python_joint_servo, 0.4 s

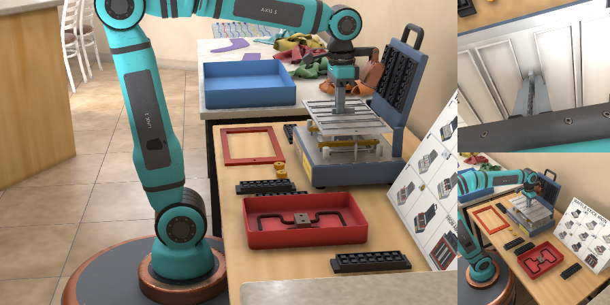R joints -27 -15 118 0 77 2, 451 197 165, 0 0 -100, -42 91 0, 6. Camera 764 -1366 639, -35 87 -35, 93 36 -3
arm.servo_j([-0.469, -0.260, 2.053, 0.000, 1.349, 0.039])
arm.gripper.move(0.006)

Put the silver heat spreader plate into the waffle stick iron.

arm.servo_j([-0.467, -0.256, 2.088, 0.000, 1.307, 0.037])
arm.gripper.move(0.000)
